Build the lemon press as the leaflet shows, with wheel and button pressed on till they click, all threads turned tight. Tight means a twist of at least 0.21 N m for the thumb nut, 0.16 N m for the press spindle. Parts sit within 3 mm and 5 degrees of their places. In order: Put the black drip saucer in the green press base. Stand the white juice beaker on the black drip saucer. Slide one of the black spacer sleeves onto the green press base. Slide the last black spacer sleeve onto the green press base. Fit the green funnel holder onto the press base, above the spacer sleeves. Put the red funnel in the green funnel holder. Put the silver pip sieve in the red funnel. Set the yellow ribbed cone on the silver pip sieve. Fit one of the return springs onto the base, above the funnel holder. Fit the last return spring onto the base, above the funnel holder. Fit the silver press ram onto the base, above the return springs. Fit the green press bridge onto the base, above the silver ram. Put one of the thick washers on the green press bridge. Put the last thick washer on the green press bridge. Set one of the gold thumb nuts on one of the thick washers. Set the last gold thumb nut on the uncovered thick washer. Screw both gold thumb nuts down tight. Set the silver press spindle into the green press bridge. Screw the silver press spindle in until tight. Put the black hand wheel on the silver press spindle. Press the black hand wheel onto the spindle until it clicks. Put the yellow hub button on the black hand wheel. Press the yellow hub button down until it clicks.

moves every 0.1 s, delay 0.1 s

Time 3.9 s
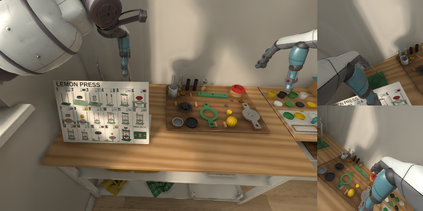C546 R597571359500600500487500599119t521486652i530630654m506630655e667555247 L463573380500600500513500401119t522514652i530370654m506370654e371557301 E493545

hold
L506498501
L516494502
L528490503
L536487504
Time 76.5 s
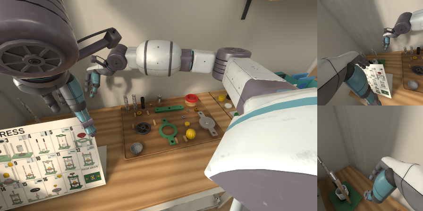C542 R412606397458585468439499579024t521527653i522589655m509554593e566562378 L443566313500600500579500438119t522514652i530370654m506370654e372504226 E448542

R543500517499522501500
R545502517499522501500
R547505517499521501500e534484489
R551509519499520501500
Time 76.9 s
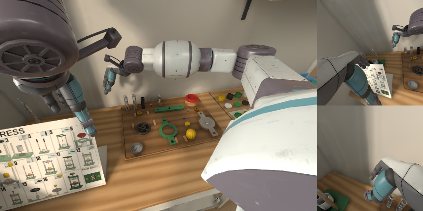C542 R430605405447583483467499595024t521527653i522589655m509554593e582558374 L443566313500600500579500438119t522514652i530370654m506370654e372504226 E448542

R554512521500519501500
R554519522500514500500
R552522521500509500500
R547527520
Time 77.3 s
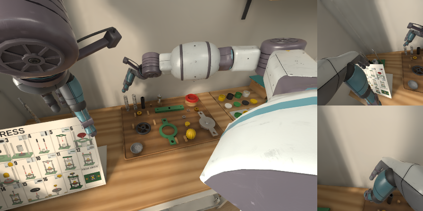C542 R453610415443582497493499600024t521527653i522589655m509554593e598551367 L443566313500600500579500438119t522514652i530370654m506370654e372504226 E448542

R540529518
R528529513
R517528508
R507524503
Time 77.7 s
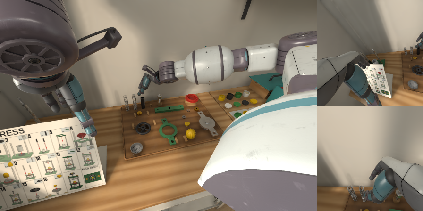C542 R470622422443582499497499600024t521527653i522589655m509554593e607546362 L443566313500600500579500438119t522514652i530370654m506370654e372504226 E448542

R502518501
R500510500
hold
hold
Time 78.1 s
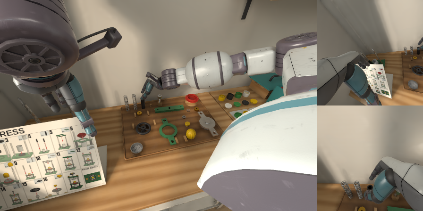C542 R472630423443582499497499600024t521527653i522589655m509554593e606547362 L443566313500600500579500438119t522514652i530370654m506370654e373503226 E448542

hold
R500500500
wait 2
R500507500
R500513500
R500516501
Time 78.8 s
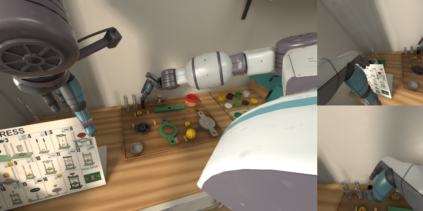C542 R472631423443582499497499600024t521527653i522589655m509554593e606547363 L443566313500600500579500438119t522514652i530370654m506370654e372503226 E448542

R500514501t500502500i500498500
R500512500t500505500i500495500
R500508500t500508500i501492500
R500504500t500510500i501490500
